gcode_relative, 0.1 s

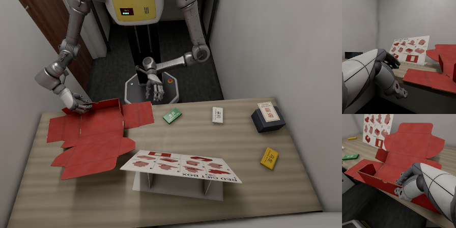R 525 -303 62, -20 53 -82, 97 22 -9, 0, tips 18 47 132, 25 60 134, 6 59 134, -11 59 131. L 483 39 21, 79 -27 -55, -58 -60 -55, 82, tips 11 -2 134, 25 -100 135, 7 -100 135, -11 -101 132. Base. Camera 1085 110 899, -48 4 -88, 9 100 -1

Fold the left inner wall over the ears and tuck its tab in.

T2 G91 G1 X10.3 Y0.3 Z0.1 A0.0 B0.0 C0.0 S82.2
